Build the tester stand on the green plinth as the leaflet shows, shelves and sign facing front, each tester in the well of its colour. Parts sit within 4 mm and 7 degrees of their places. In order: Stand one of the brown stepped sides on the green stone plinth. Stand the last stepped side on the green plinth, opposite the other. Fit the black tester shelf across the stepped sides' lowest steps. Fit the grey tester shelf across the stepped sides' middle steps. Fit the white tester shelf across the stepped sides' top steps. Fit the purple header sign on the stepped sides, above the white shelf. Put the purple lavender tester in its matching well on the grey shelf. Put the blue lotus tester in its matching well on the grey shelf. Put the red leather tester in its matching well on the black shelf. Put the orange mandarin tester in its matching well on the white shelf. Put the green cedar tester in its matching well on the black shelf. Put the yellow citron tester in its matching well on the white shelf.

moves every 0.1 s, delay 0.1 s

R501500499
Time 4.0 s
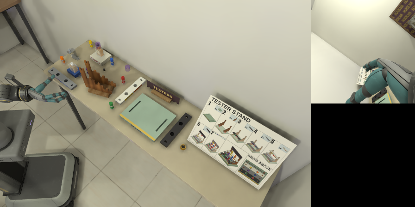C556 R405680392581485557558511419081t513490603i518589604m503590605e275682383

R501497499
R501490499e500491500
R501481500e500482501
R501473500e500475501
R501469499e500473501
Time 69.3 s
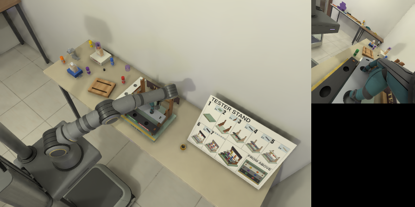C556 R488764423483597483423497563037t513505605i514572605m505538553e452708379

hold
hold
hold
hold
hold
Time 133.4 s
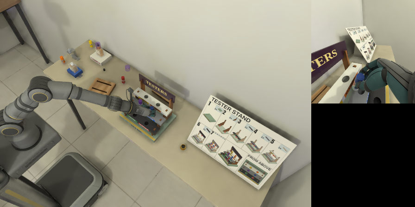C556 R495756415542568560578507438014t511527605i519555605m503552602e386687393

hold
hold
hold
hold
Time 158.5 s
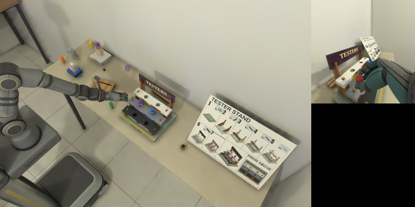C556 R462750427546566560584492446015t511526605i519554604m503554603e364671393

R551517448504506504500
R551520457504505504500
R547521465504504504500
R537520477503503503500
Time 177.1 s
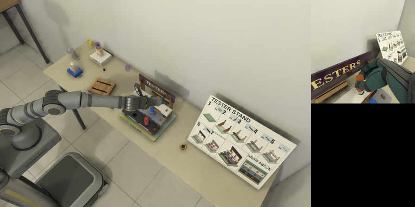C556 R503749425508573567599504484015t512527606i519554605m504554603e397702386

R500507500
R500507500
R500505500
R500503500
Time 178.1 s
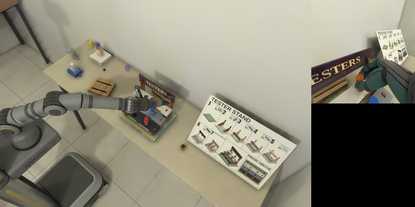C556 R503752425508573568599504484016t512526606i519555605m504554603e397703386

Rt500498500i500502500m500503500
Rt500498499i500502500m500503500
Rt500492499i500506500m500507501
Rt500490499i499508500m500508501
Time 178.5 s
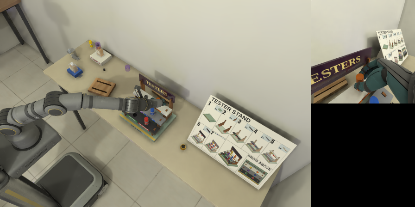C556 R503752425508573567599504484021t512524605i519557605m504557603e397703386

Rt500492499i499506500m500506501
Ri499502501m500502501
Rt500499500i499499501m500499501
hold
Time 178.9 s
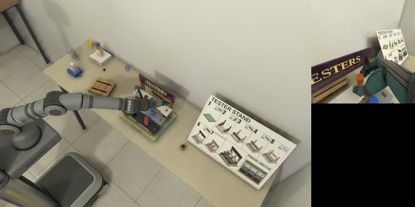C556 R504752425508573567599504484035t512516605i518563606m503563605e397703386

Ri500499500
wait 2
R499494497t500499500i500501500m500501500
R499487492
R498480487
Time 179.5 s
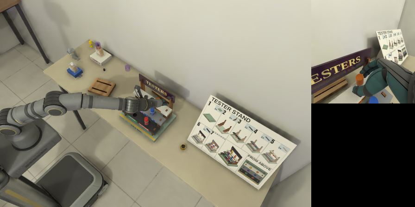C556 R503750424508573568599504484035t512515605i518563606m503563605e397702386

R497478483501500500500
R494483478502499500500
R489491472504499501500
R481501462506499501500
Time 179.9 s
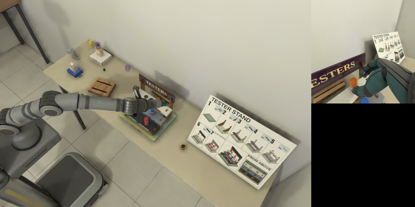C556 R502745417507572569599505485036t512515605i518563606m503563605e395697382

R472509454508498502500
R463514447510498501500
R457517444510498501500
R452521445507499499500
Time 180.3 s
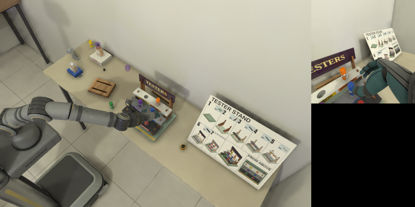C556 R491748401505565576599507487036t512515605i518563606m503563605e389690367

R451525448504500498500
R452531452500500497500
R456536456498501496500
R460538460497501496500
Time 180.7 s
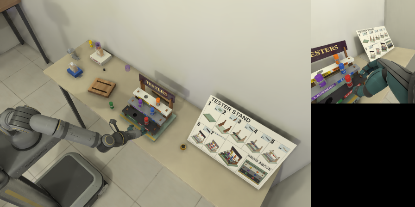C556 R475758384508562578599504487036t512515605i518563606m503563605e380686355

R465537464497501496500
R472529470
R480521477
R488512486
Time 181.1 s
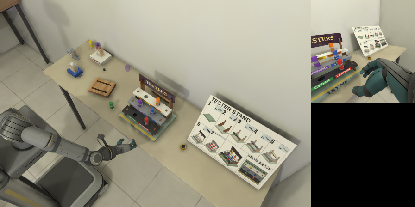C556 R465768372511564576599500485036t512515605i518563606m503563605e376688347

hold
hold
hold
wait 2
B503506500
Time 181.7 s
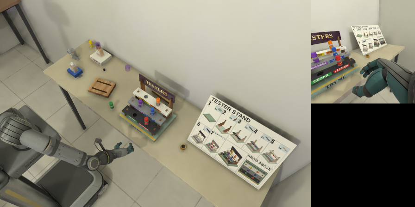C556 R463770371511564576599500486036t512515605i518563606m503563605e376688346

B508516499
B513528499
B517538499
B521546499
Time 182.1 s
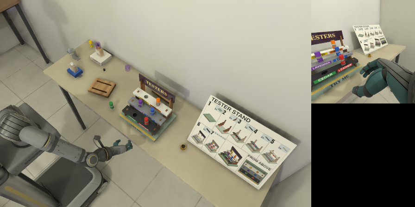C556 R459770378511564576599501485036t512515605i518563606m503563605e371688357

B525552498
B527556498
B527558498
B526557498
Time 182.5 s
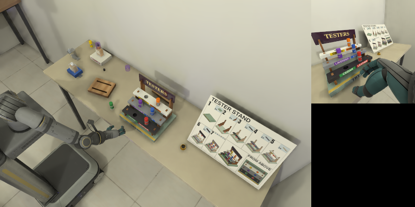C556 R448770401511564576599500485036t512515605i518563606m503563605e359688380

B525553498
B523547499
R501500500 B519540499
B514530499
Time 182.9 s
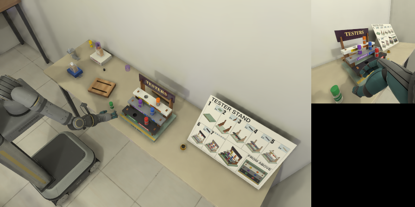C556 R437770423512564576599500484036t512515605i518563606m503563605e349688401

B508519499
B503508500
hold
hold
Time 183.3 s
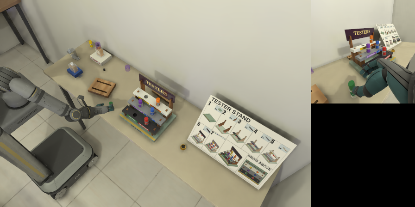C556 R433770429512564576599500484036t512515605i518563606m503563605e346688406

hold
hold
R502506506
R503512511
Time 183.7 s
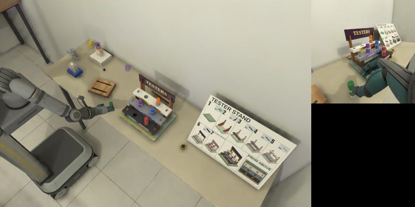C556 R434770429512564576599500484036t512515605i518563606m503563605e346688405

R505518516
R505521519
R506521519
R505519517
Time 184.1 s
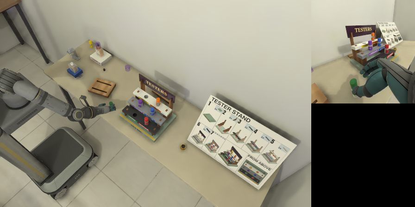C556 R435776434512564576599500484036t512515605i518563606m503563605e350693404

R503513512
hold
hold
hold
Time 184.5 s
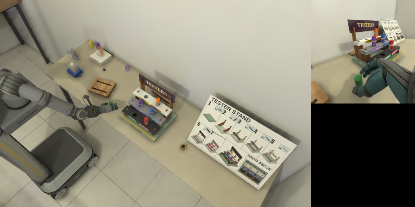C556 R436780437512564576599500484036t512515605i518563606m503563605e351695404

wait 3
Rt501508500i501497500m500497501
Rt501509500i501493499m500493498
Rt501509500i501493499
Rt501509500i500493499m500493498
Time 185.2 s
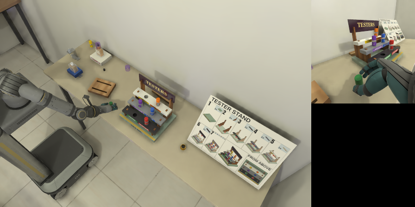C556 R436780437512564576599500484026t513521605i519559605m503559605e351695404

Rt501509499i500494499m500494499
Rt501510499i500494499m500494499
Rt501511497i500493498m500494498
Rt500511497m500494497
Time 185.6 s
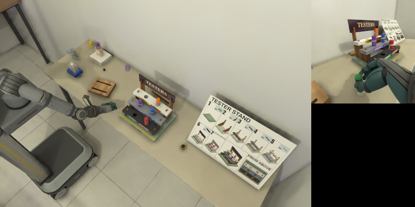C556 R436780437512564576599500484015t514527605i519555605m503553603e351695404

Rt499512497m500493497
Ri499494498
Rt499512497m500494497
hold
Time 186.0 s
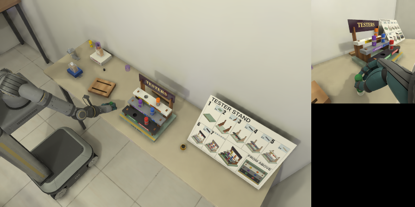C556 R436780437512564576599500484015t513527605i519555604m503553603e351695404

hold
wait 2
R501501501
hold
hold
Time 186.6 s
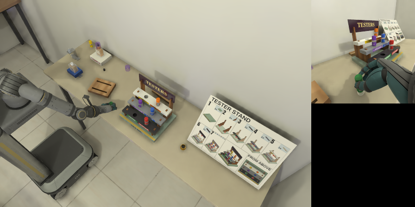C556 R436780437512564576599500484015t513526605i519554604m503553603e351695404

hold
R501496501
R500491501
R500484501
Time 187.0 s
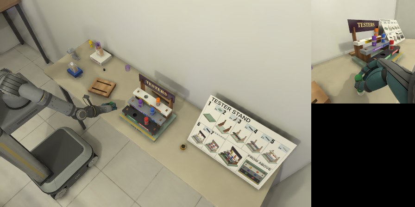C556 R436778437512564576599500484015t512526605i519554604m503553603e351694404

R500479501
R503474499
R507470497
R518465492499501499500
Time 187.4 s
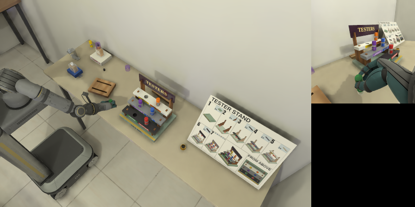C556 R437771437512564576599501484015t512526605i519554604m503553603e349689407

R529463486499502499500
R541465478498504499500
R548469473498506499500
R552480470499510500500
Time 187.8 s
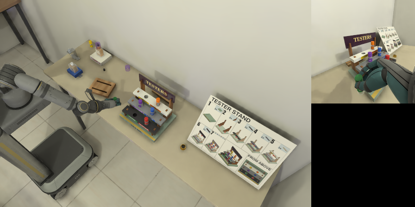C556 R449760430515565574598499481015t512526605i519554604m503553603e351689411

R551491470500514501500
R547501474501514502500
R541508479501513502500
R532511485501510501500
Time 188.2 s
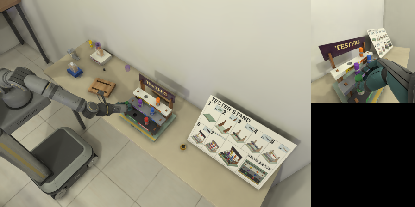C556 R465758421524565572594502467015t512526605i519554604m503553603e360698414

R523512490501507501500
R513509494
R506505498500502500500
hold
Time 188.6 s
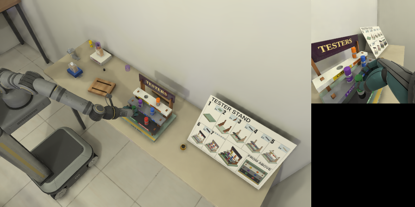C556 R471761418528565571592503461015t512526605i519554604m503553603e363704414

hold
hold
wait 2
R500501500
R499503500499501502500
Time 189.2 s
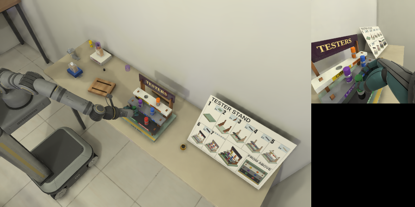C556 R472762418528565571592502461015t512526605i519554604m503553603e363704414

R499505500498501503500
R499505500498500503500
R500506500
R500507501
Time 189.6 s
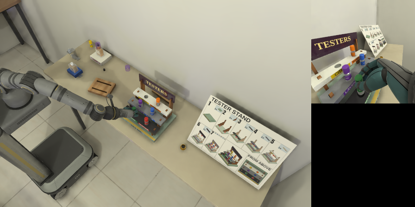C556 R471763418527567569592504461015t512526605i519554604m503553603e364705415

R500507501
R500507501
R500507501
R500507501
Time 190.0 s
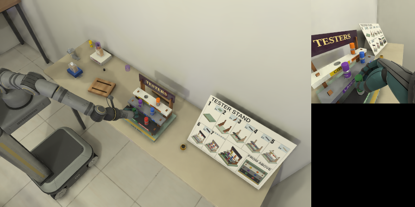C556 R471766418526567569592505461015t512526605i519554604m503553603e364706415

R500507501
R500505500
hold
hold
